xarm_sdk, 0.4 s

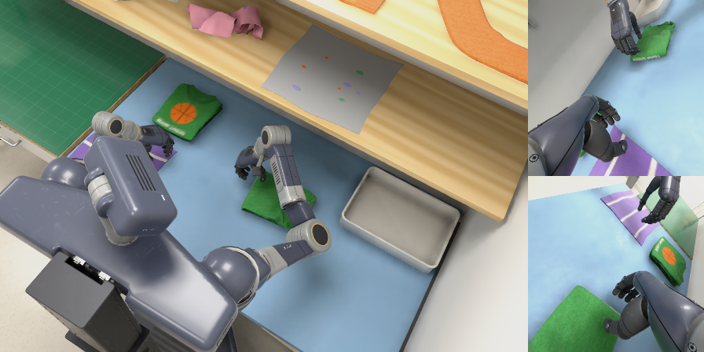R 510 -34 889, 4 -27 -96, -14 95 -28, 46, tips 15 17 124, 21 78 125, 4 79 125, -13 78 122, -28 81 109. L 411 262 908, 0 0 -100, -82 57 0, 37, tips 14 -21 124, 21 -73 125, 4 -73 125, -13 -73 122, -28 -76 109. Base. Camera -202 -395 2224, 47 22 -86, 50 -87 6
right.set_servo_cartesian([510.3, -33.5, 889.4, -164.0, -0.2, -171.8])
right.set_gripper_position(409)
right.move_thumb(15.2, 17.2, 124.1)
right.move_index(20.8, 77.7, 125.2)
right.move_middle(4.1, 79.1, 125.3)
right.move_ring(-12.8, 78.1, 121.7)
right.move_little(-27.7, 80.8, 109.0)
left.set_servo_cartesian([410.9, 261.7, 907.8, -179.9, 0.4, -124.5])
left.set_gripper_position(325)
left.move_thumb(14.4, -21.0, 124.3)
left.move_index(21.0, -72.7, 125.0)
left.move_middle(4.1, -72.7, 124.9)
left.move_ring(-12.6, -73.2, 121.8)
left.move_little(-28.0, -75.5, 109.4)
base.move(0.0, 0.0, 0.0)

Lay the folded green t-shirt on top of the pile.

right.set_servo_cartesian([505.8, -28.9, 873.7, -158.9, -0.2, -172.2])
right.set_gripper_position(285)
right.move_thumb(15.3, 27.2, 123.0)
right.move_index(20.8, 70.6, 124.2)
right.move_middle(4.1, 74.0, 124.3)
right.move_ring(-12.8, 73.1, 121.7)
right.move_little(-27.7, 74.8, 109.0)
left.set_servo_cartesian([410.9, 261.6, 907.8, -179.9, 0.4, -124.5])
left.move_thumb(14.5, -20.7, 124.4)
left.move_ring(-12.6, -73.6, 121.8)
left.move_little(-27.9, -75.7, 109.4)
base.move(0.1, 0.0, 0.0)
